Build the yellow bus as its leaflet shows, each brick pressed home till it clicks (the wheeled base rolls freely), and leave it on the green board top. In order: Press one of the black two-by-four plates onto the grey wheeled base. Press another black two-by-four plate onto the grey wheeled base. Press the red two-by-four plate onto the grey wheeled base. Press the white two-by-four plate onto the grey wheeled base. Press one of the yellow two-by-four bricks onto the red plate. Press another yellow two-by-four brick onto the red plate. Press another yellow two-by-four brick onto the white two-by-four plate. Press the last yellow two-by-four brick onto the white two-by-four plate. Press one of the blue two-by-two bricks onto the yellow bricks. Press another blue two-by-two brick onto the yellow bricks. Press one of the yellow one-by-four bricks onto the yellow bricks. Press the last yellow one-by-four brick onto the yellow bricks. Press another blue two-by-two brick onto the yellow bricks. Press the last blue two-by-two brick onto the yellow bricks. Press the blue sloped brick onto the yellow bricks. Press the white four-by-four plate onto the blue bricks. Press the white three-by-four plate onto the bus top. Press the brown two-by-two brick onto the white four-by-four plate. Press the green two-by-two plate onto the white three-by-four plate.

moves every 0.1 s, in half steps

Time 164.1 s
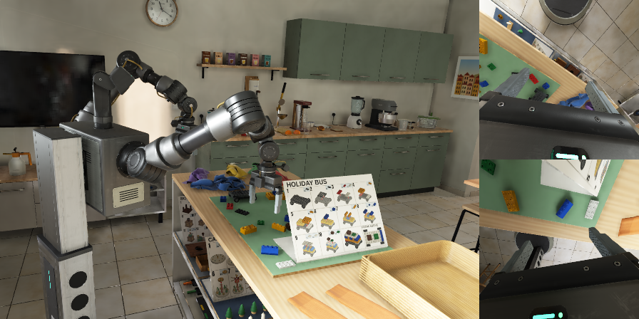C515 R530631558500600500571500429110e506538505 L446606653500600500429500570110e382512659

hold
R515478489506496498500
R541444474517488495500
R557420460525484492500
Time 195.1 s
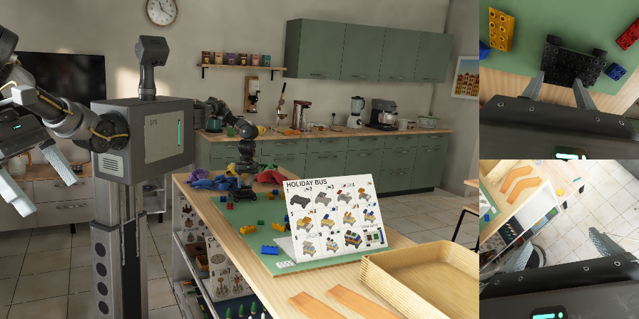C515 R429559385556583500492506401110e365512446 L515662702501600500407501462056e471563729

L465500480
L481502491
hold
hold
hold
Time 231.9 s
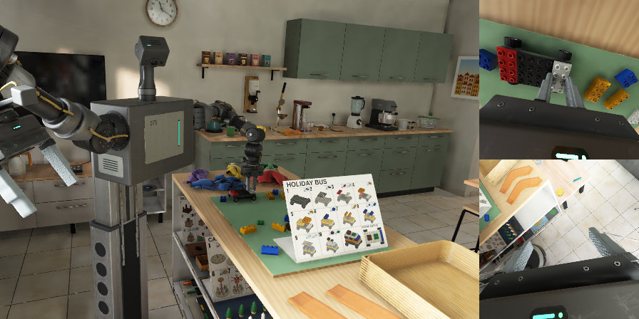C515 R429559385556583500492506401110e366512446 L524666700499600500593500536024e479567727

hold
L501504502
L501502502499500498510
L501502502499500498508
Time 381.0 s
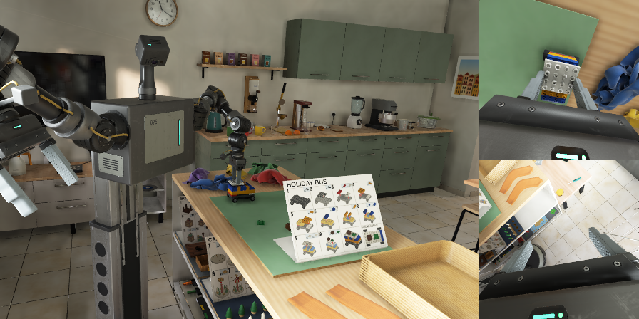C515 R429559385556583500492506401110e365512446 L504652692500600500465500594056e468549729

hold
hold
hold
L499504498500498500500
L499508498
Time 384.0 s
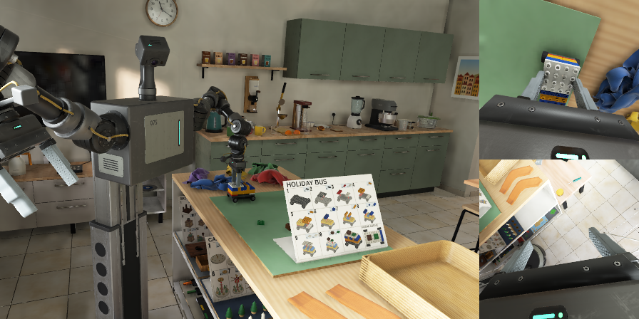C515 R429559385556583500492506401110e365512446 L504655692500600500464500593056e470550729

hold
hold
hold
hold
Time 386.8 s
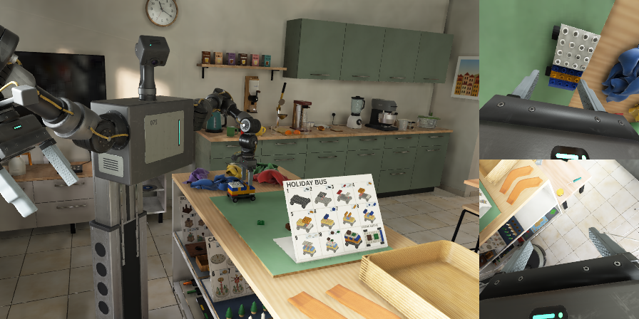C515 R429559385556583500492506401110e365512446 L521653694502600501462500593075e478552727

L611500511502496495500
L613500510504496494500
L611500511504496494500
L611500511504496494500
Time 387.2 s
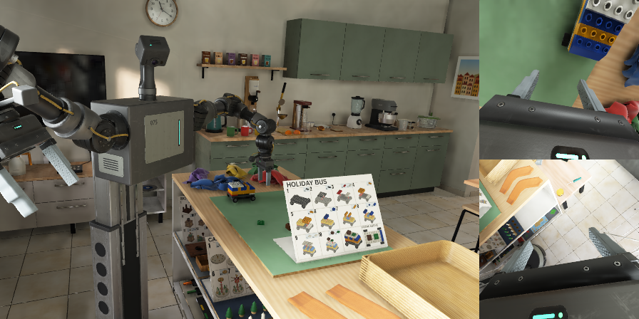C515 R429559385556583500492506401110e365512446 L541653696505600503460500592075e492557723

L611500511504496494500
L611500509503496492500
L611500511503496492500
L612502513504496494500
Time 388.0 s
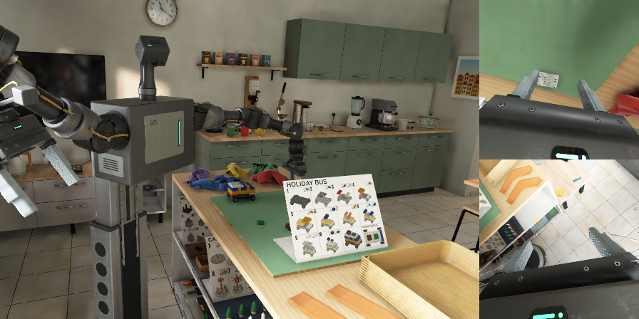C515 R429559385556583500492506401110e365512446 L587658701512599506454500589075e520570704

L585546510
L567548508504498494500
L549540507
L534528507503498497500
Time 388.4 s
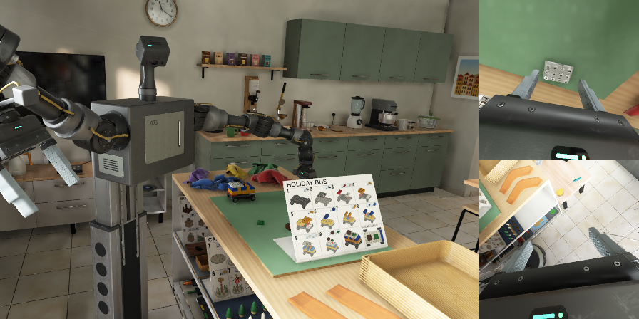C515 R429559385556583500492506401110e365512446 L600667702515599508453500588075e532576689

L519516505
hold
hold
hold
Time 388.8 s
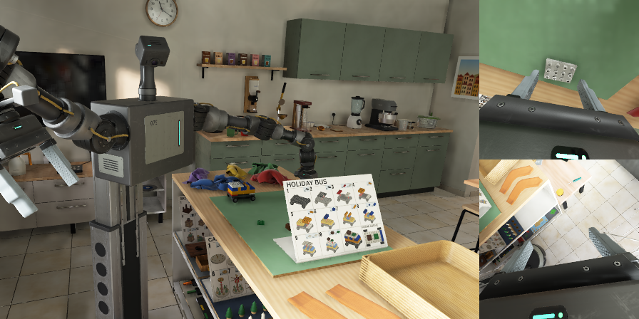C515 R429559385556583500492506401110e365512446 L602668702516598508452500588075e535579684

hold
L503512501
L503524503
L503532503
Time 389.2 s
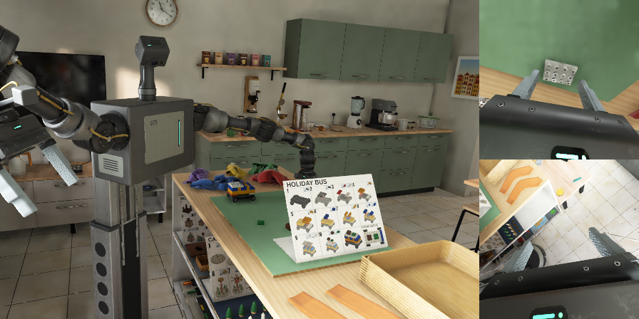C515 R429559385556583500492506401110e365512446 L602670703516598508453500588075e536581682

L506530504
L505524502
L503514501
L501506502
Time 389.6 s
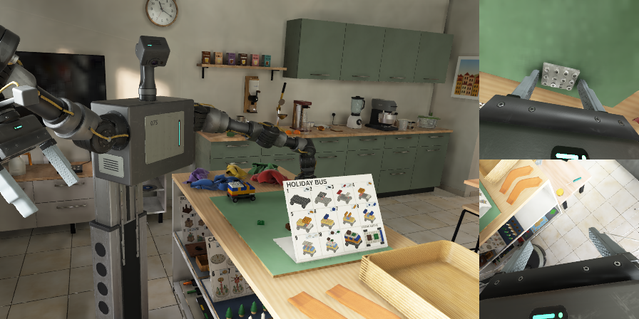C515 R429559385556583500492506401110e365512446 L603675703516598508452500588075e538585675

hold
hold
hold
L500500500500500500460
L500500500500500500460
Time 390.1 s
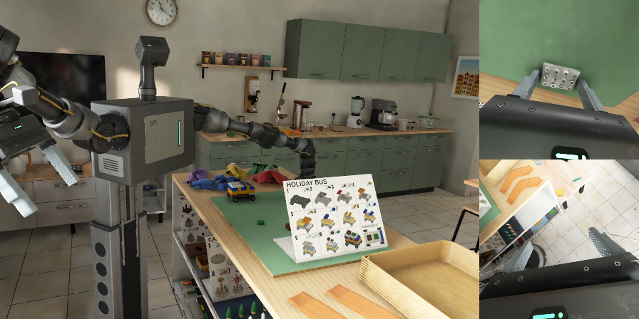C515 R429559385556583500492506401110e365512446 L603676703516598508452500588075e538586674

L500500500500500500460
L498500501500500500460
L500500500500500500490
L500500500500500500490
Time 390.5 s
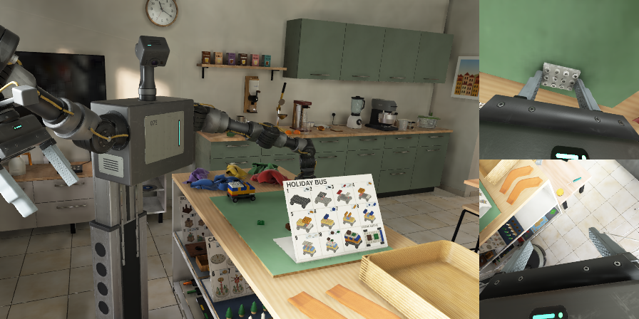C515 R429559385556583500492506401110e365512446 L603676703516598508452500588063e538586674

L500500500500500500490
hold
hold
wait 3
L488476498
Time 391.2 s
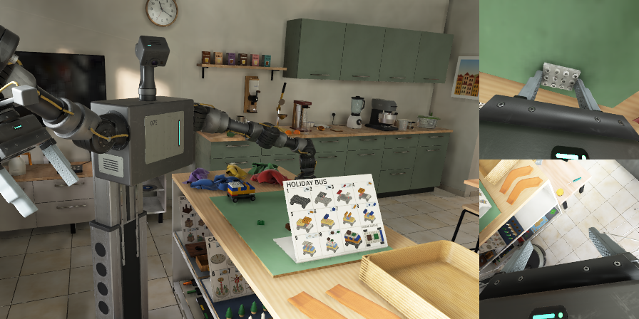C515 R429559385556583500492506401110e365512446 L603676703516598508452500588063e538586674

L480450498500502500500
L468424503
L452424499
L433430496500504500500
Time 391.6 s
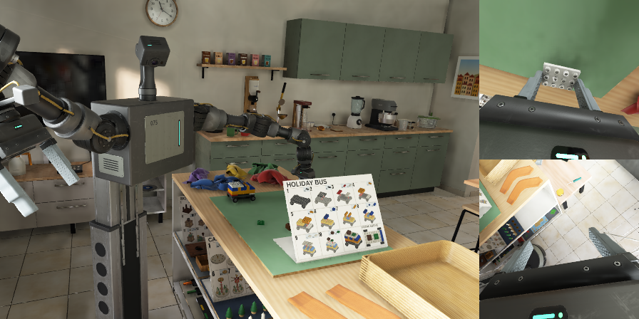C515 R429559386556583500492506401110e365512446 L597664703516598509453500588063e528576695

L416440492
L405456493498504501500
L399468493498504501500
L395482495498504501500
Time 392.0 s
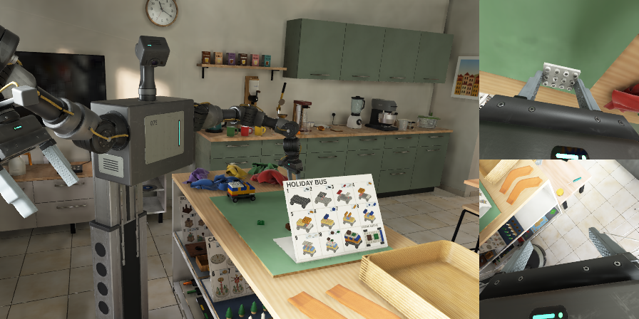C515 R429559385556583500492506401110e365512446 L579654702517598509456500590063e512567712

L391492494499504503500
L388498493499504503500
L388500492498504501500e428464540
L389502491498504501500e426470536
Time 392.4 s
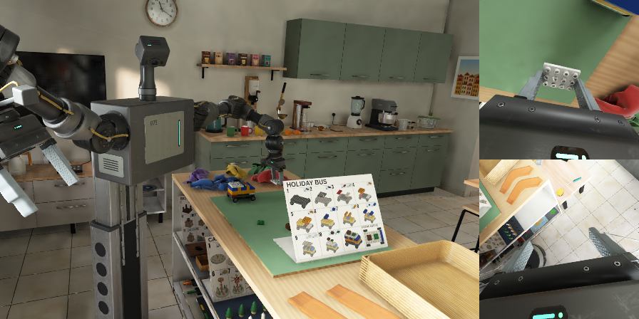C515 R429559385556583500492506401110e365512446 L557653700517598508459499591063e497558721

L389502491498504501500e429466528
L388502493498504501500e431464523
L389500495499506503500e427468523
L401498492
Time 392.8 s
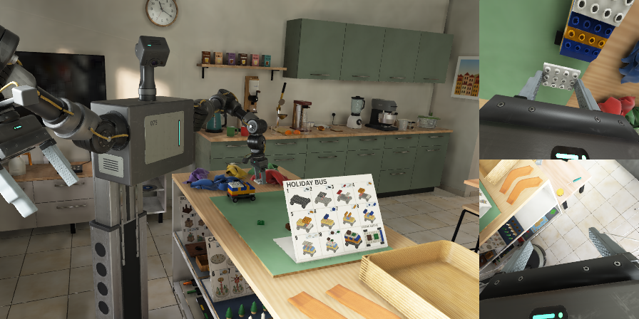C515 R429559385556583500492506401110e365512446 L534653699517598508462500592063e482552726

L417500494498504501500
L433502496
L451500497
L471500499
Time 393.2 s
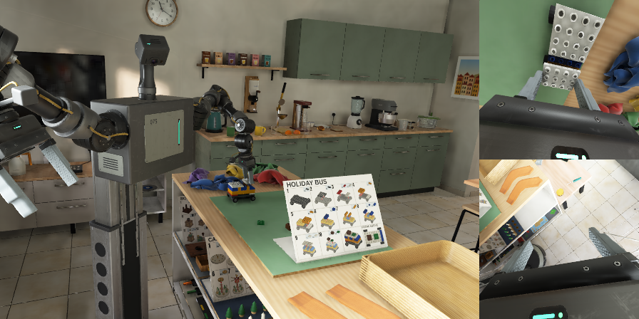C515 R429559385556583500492506401110e365511446 L520653698517598507463500593063e473548728

hold
hold
hold
L500508500500502500500
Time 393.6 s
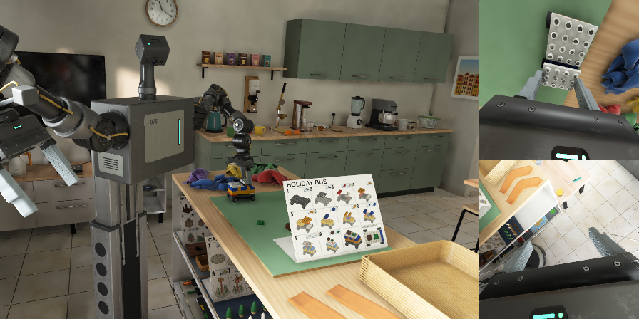C515 R429559385556583500492506401110e365511446 L518653698517598506463500593063e472547728

L500512500
L500512500
L500508500
L498506501
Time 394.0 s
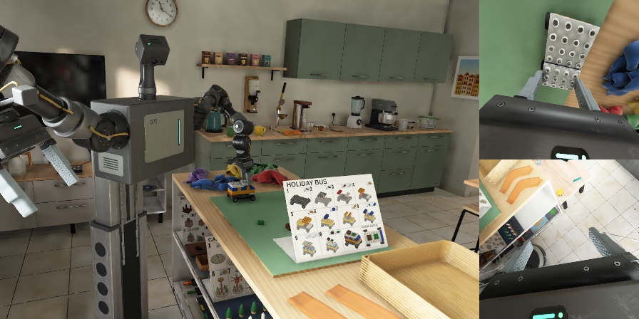C515 R429559385556583500492506401110e365511446 L518655698517598506464500593063e473548728

L497502499
L497500499
hold
hold
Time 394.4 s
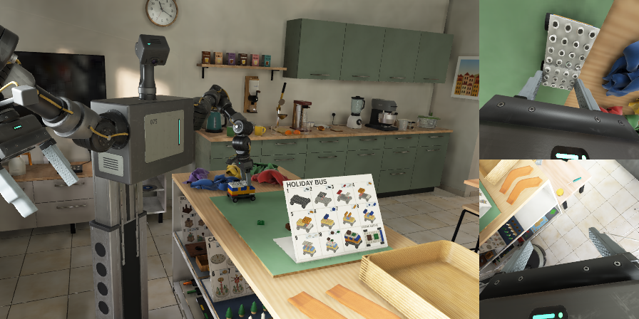C515 R429559385556583500492506401110e365511446 L518655697517598506464500593063e473548728

hold
L500502500
L500506500
L501512502
L501520502
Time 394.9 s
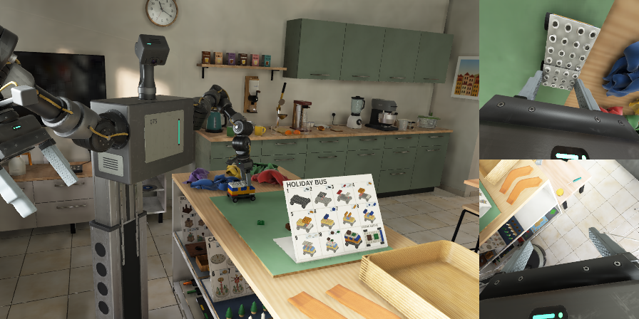C515 R429559385556583500492506401110e365511446 L518656698517598506464500593063e473548728

L501528502
L501534502499502503500
L503534503
L503526503
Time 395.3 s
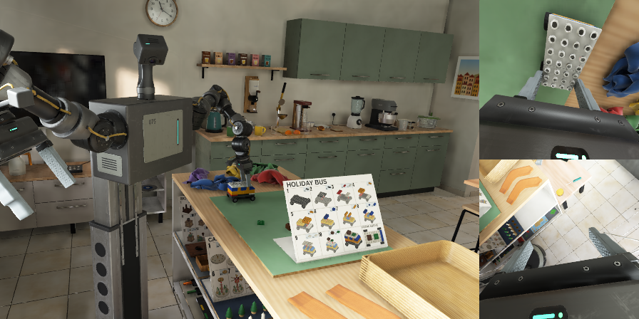C515 R428560384556583500492506401110e365511446 L518657697518598507464500593063e474549728

L503514503
L501504502499500503500
L501502502
hold
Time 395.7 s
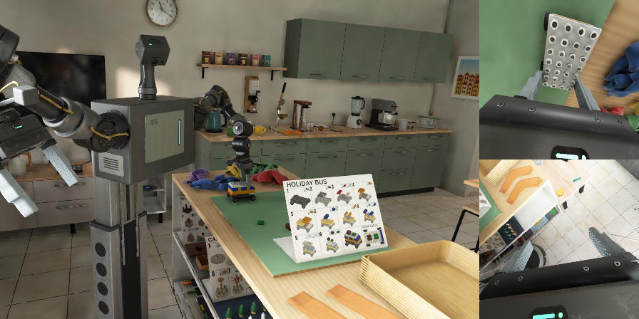C515 R430559385556583500492506401110e365512446 L518657698517598507464500593063e474548728

hold
hold
hold
hold
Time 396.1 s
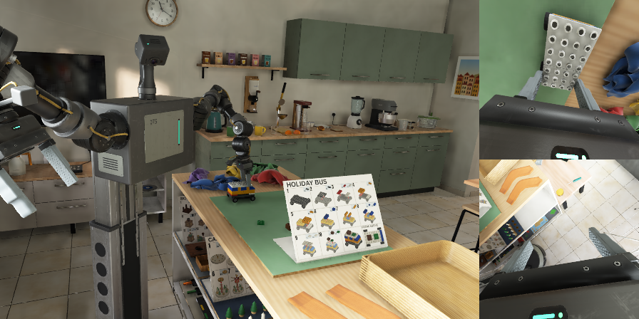C515 R429559385556583500492506401110e365511446 L518657697517598507464500593063e474548728

hold
hold
hold
hold
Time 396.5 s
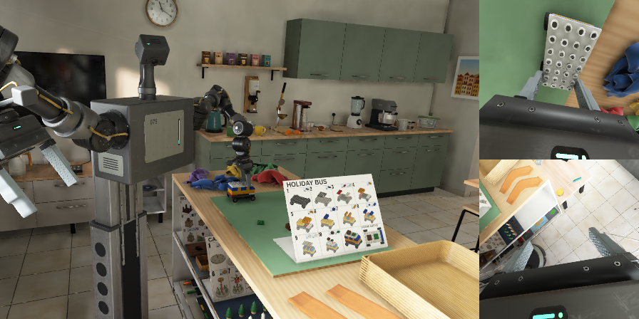C515 R429559385556583500492506401110e365511446 L518657697517598507464500593063e474548728

hold
hold
hold
hold
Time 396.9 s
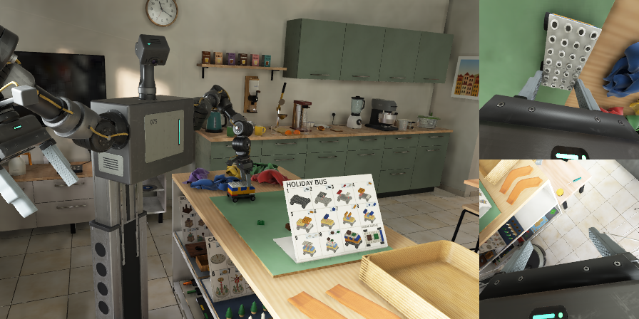C515 R429559385556583500492506401110e365511446 L518657698517598507464500593063e474548728

L500502500500500500510
L500502500500500500508
hold
hold
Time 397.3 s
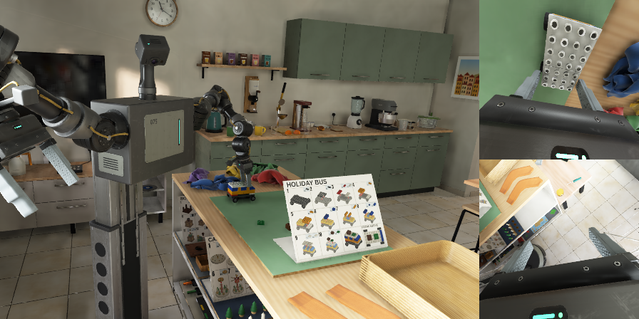C515 R429559385556583500492506401110e365511446 L518657698517598507464500593071e474549728

hold
hold
L500486500
L500476500
L505472491501504502500
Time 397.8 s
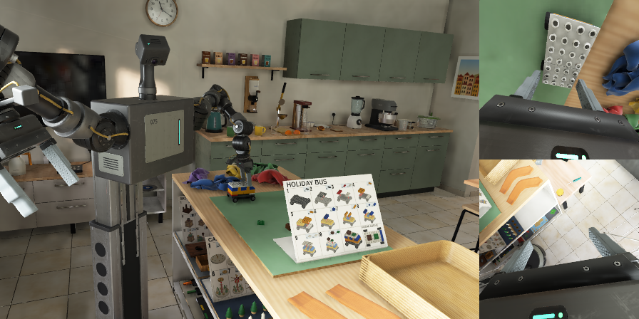C515 R429559385556583500492506401110e365511446 L518654698517598507464500593071e473547728

L510478478501510502472e510506498
L519484464502518504500
L526490454502522504500
L534494442502528506500
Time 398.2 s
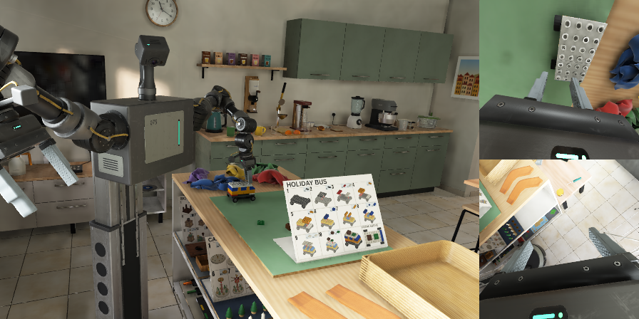C515 R429559385556583500492506401110e365512446 L522651691516599506475498597043e478549727

L538500431505532507500
L540500426505536507500
L540502426504536505500
L540500426502536506500
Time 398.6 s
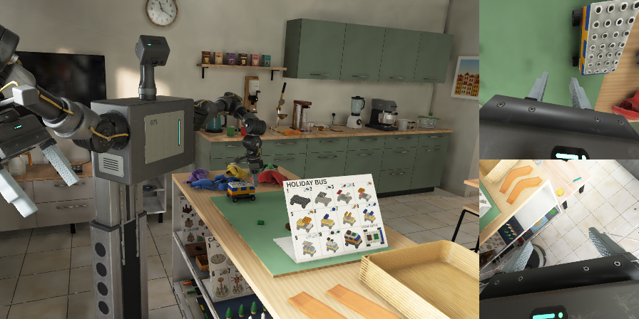C515 R429559385556583500492506401110e365512446 L529650679513599505496496600043e495557722

L540500426502534506500
L540500426502536506500
L540500426502536506500
L540500426502536506500
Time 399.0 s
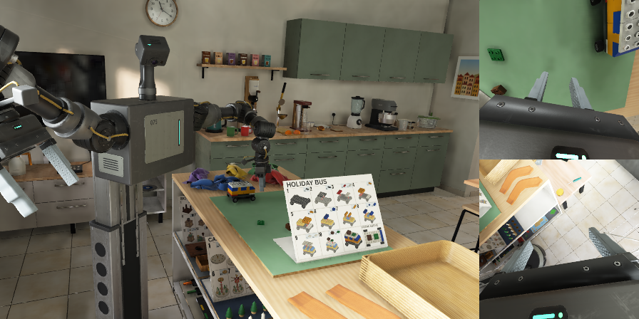C515 R429559385556583500492506401110e365512446 L537650664511599504521494598043e510565713

L539502424502536506500e574524438
L539500424502536506500e573508432
L540498426502536504500e565500433
L540500426502536504500e560496433
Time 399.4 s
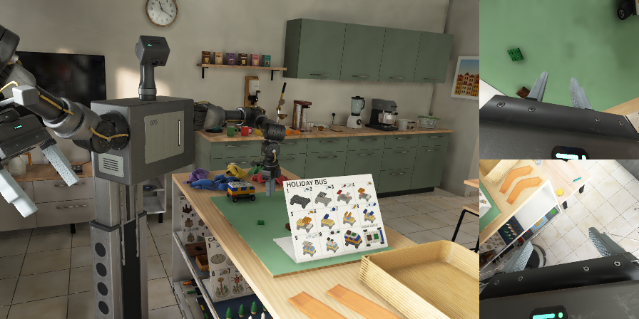C515 R429559385556583500492506401110e365512446 L545650648507600503545494589043e525568700

L538502427502536504500e557492430
L540500426500536504500e553486430
L540500426500536504500e548478429
L539512429500536504500e548476423
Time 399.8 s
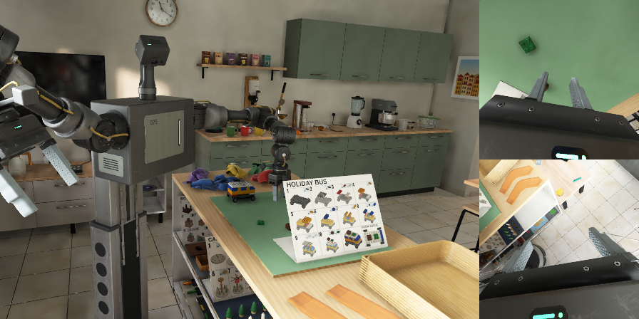C515 R429559385556583500492506401110e365512446 L553651633504600502567496574043e536566685

L536524432500536504500e541480424
L533538436499536503500e536498426
L531548441499534503500
L525556452499530503500
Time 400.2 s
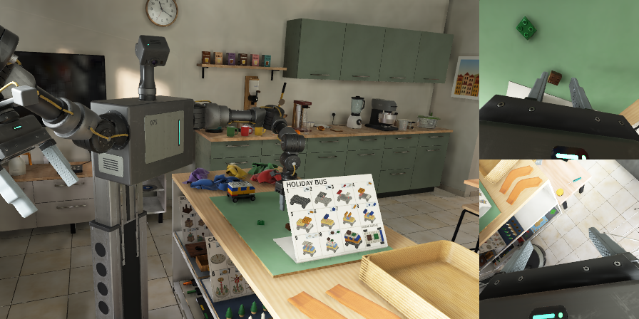C515 R429559385556583500492506401110e365512446 L561658618502600501585498552043e544565670

L521554463499526503500
L515546474499520503500
L509534481498514501500
L506518489
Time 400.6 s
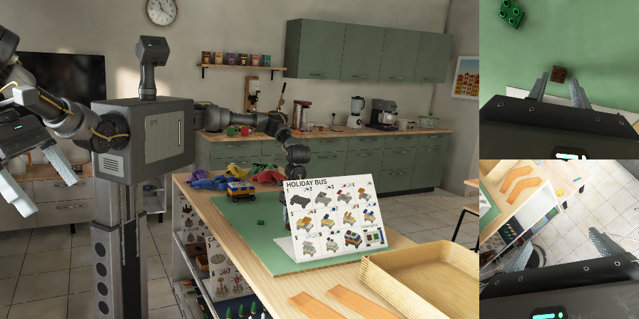C515 R429559385556583500492506401110e365512446 L565667612499600500592500539043e546570661

hold
hold
hold
hold
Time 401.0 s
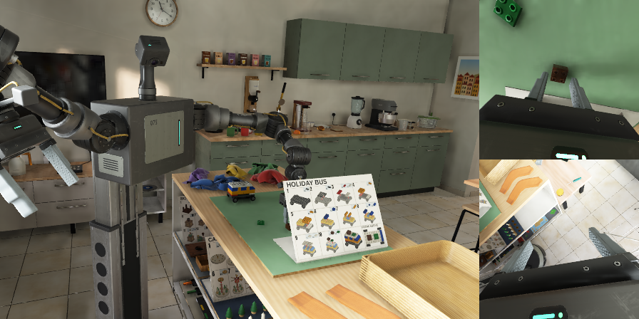C515 R429559385556583500492506401110e365512446 L565668611500600500592500538043e546571661

L499510503500502500500
L499520503
L498526501
L498524501
